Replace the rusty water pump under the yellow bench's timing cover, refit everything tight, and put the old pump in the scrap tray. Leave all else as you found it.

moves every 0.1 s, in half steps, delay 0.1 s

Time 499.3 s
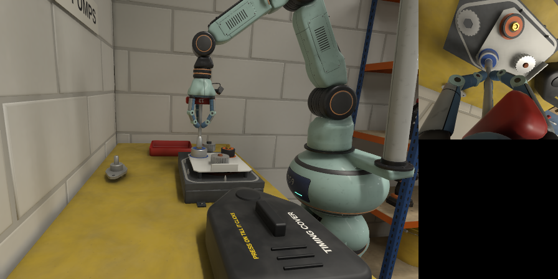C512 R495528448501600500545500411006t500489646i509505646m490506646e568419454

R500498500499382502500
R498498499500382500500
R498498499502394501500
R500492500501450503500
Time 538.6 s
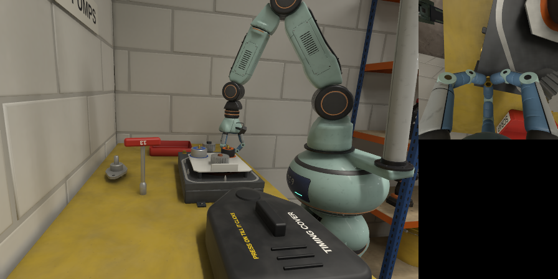C512 R525563484500600500400500507010t500487632i511506633m489507633e562423468

hold
Rt500503498i495499498m503498499
Rt500501499i498500499m501499499
Rt500499500i501501500m499501500
Rt500497500i503502500m497502500
Rt500494500i505503500m495503500
Rt500490501i509505500m492505500
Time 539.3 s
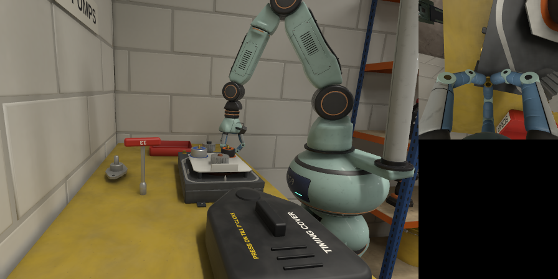C512 R525563484500600500400500507011t500486632i512506632m488507632e562423468

Rt500489501i509506501m491505501
Rt500491501i508505501m492504501
Rt500494501i505504501
hold
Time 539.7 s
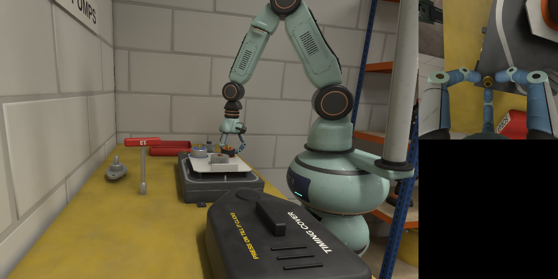C512 R525563484500600500400500507032t500476632i521512632m479512632e562423468

Rt500501500i501501500m499501500
Rt500509497i492496496m508496496
Rt500514495i486491492m514492492
Rt500515493i483490489m518490489
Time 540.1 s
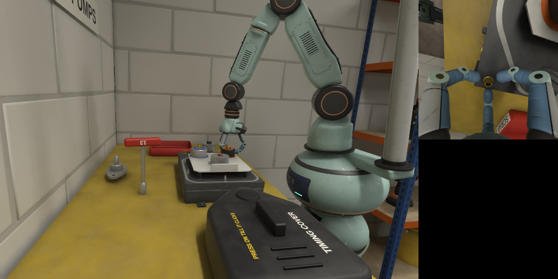C512 R525563484500600500400500507021t500482630i516510629m484509629e561423468

Rt500509495i488493492m512493492
Rt500491505i509505507m491505507
Rt500489506i510506508m489506508
Rt500488506i512507508m487507508
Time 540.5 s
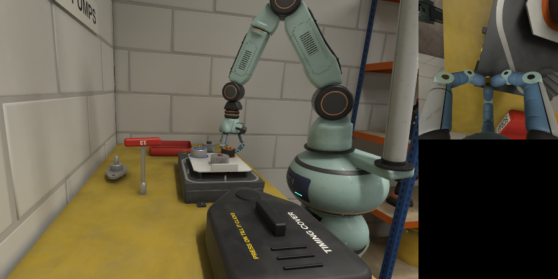C512 R525563484500600500400500507015t500483630i513507629m487507629e561423468

R500496500t500495502i505503503m495503503
R500482500
R500460500t500501500
R500430500t500502499i499499499m501499499
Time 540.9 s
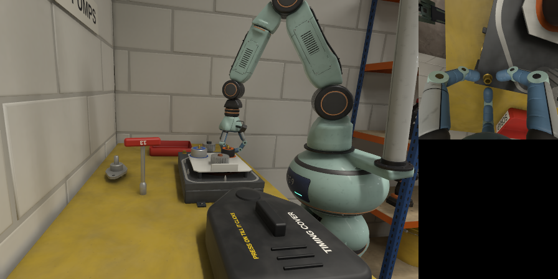C512 R525558484500600500400500507032t500476633i521512634m479512634e566420467

R501408496i498499499m502499499
R499396477
R496404453t500501500
R488436419
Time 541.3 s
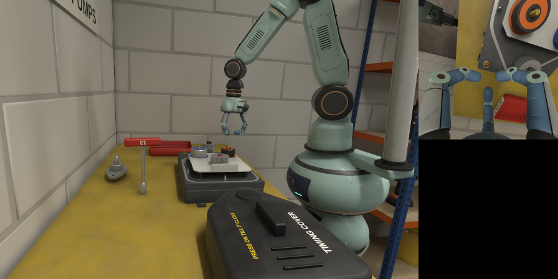C512 R524537479499600501400499507029t500477633i519511633m481511633e583413460

R483472391
R483496384
R485510395
R490530433
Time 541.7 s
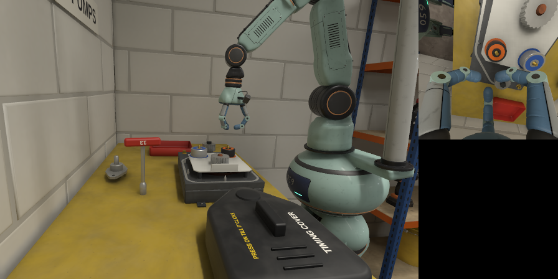C512 R521534456500600502400500507028t500478633i519511633m481511633e585413456

R496542471
R498530492
hold
hold
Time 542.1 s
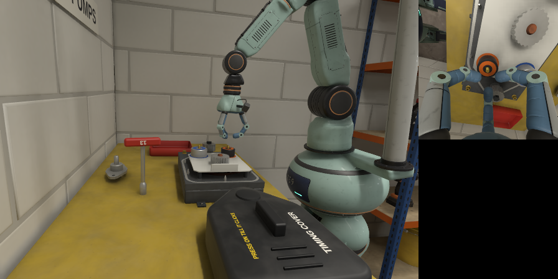C512 R520540452500600501400500507028t500478633i519511633m481511633e580414455

hold
Rt500499500m499500500
Rt500492507i507504507m493504507
Rt500474515i524514515m476514515
Rt500453515i541524515m460523515
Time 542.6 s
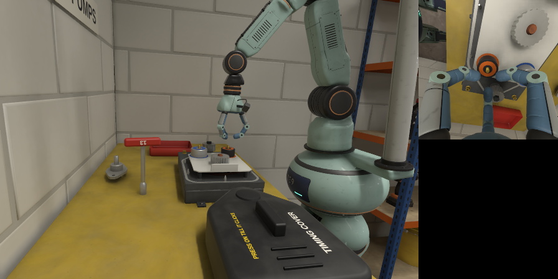C512 R520540452500600501400500507045t500469640i526515640m474515640e580414455

Rt500455508i540523508m460523508
Rt500464499i531518499m469518499
Rt500482497
hold
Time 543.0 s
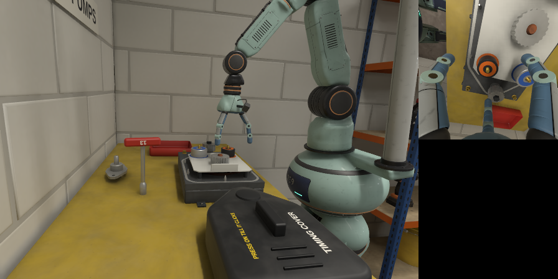C512 R520540452500600501400500507142t500420647i568539647m432539648e580414455

Rm497502499
hold
Rt500502499i497499500m502499500
Rt500513504i486492505m514492505
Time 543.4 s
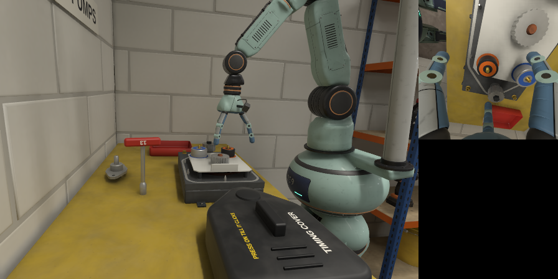C512 R520540452500600501400500507142t500418647i570540647m430541647e580414455

Rt500513504
Rt500514504i486492504m514492504
Ri490494502m509495502
Rt500506501m507496501
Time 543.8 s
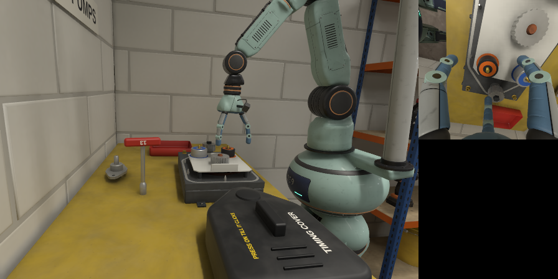C512 R520540452500600501400500507115t500433651i556532651m444533651e580414455

Rt500505500i495497500m505497500
Rt500505500i496497500m504498500
Rt500505499i496498499m504498499
Rt500506499i496498499m504498499
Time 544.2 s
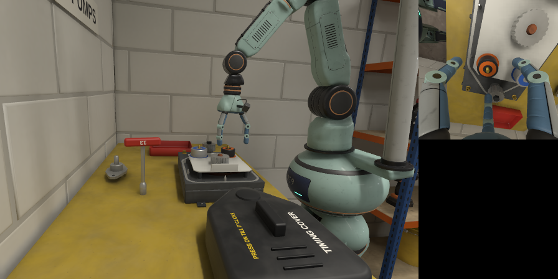C512 R520540452500600501400500507100t500440651i549528651m450529651e580414455

Rt500507499i496498499m504498499
Rt500508499i496498499m504497499
Rt500509499i496497499m504497499
R500506500t500509498i496497499m504497499
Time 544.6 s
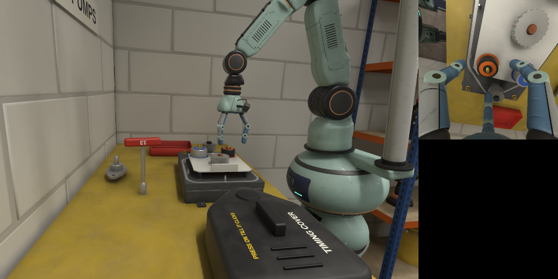C512 R520540452500600501400500507086t500449650i544525650m455526650e580414455

R500520500t500508497i496498498m504498498
R500532500t500506497i496498498m504498498
R500538500i496498498m504498498
R500540500i496498498m505497498
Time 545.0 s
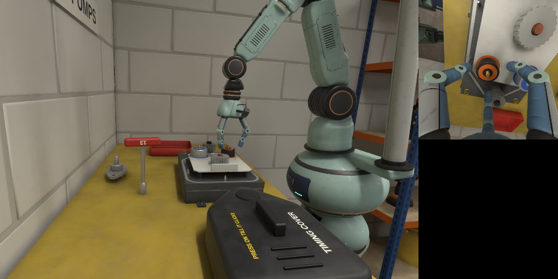C512 R520546452500600501400500507072t500458646i539522648m461523648e575416455

R500538500
R500528500i498499499
R500514500
hold
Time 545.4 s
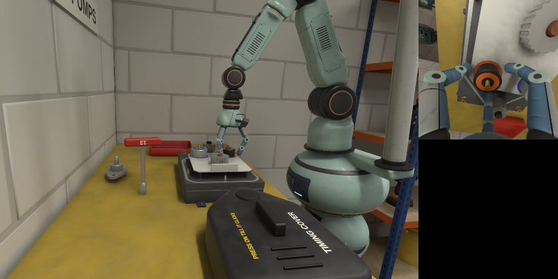C512 R520552452500600501400500507067t500459646i536521647m464521647e570418454

hold
R503500499t500503500i497498500m503498500
R504500501t500511500i490494500m511494500
Rt500511500i490494500
Rt500511500i490494500m511494500
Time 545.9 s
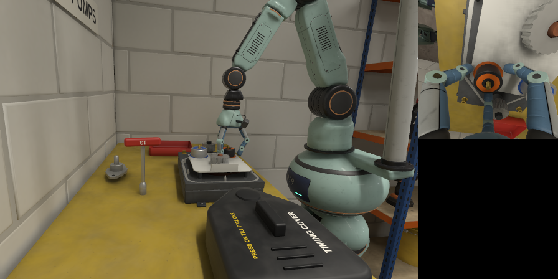C512 R521552452500600501400500507055t500465646i531518647m469518647e570418454

Rt500503499i495497498m505497498
Rt500514495i480489491m520489491
Rt500528486i465480478m535480477
Rt500535480i458476468m542476467
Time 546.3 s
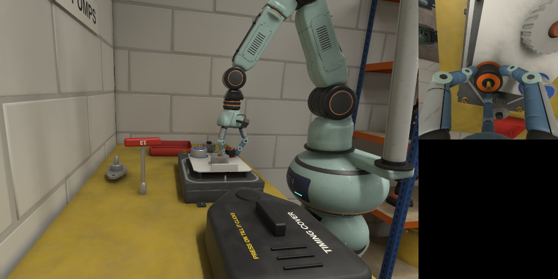C512 R521552452500600501400500507043t500470646i526515646m475514646e570418454

Ri459477469m541477468
R500498500t500533481
R500486500
R500470500t500532482i459476469
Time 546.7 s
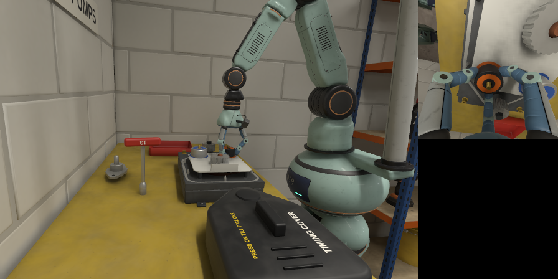C512 R521552452500600501400500507041t500472645i525515646m475515646e570418454

R500462500
R502460501
R500454500
R498448506
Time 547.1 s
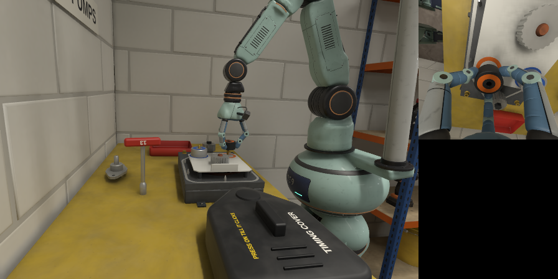C512 R521544453500600501400500507041t500472645i525515646m476515646e579415455

R490452536
R479462573
R471478599
R467494611
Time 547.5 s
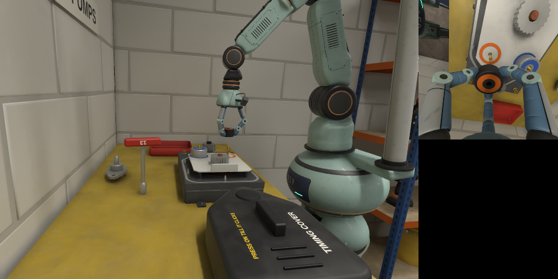C512 R518534463500600500400500507041t500472645i525515646m476515645e582414458

R465500619
R465502619
R466502617
R468504614
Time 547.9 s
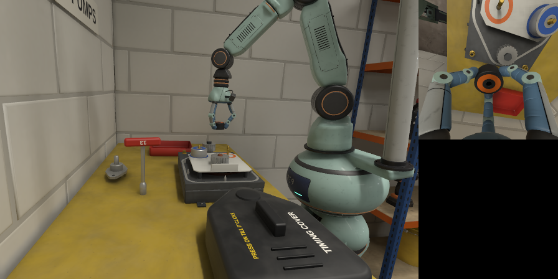C512 R510534489500600499400500507041t500472645i525515646m476515645e572417466

R469520609
R472542597
R481576562
R492608526
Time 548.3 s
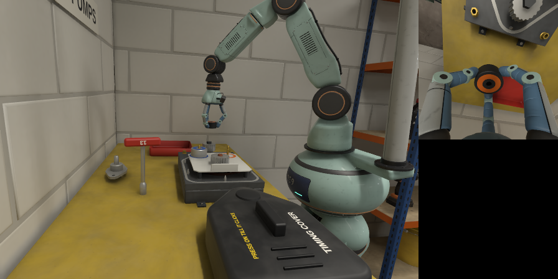C512 R504540511500600500400500507041t500472645i525515646m476515645e561425477

R498620506
R500616500
R499596497
R499568497
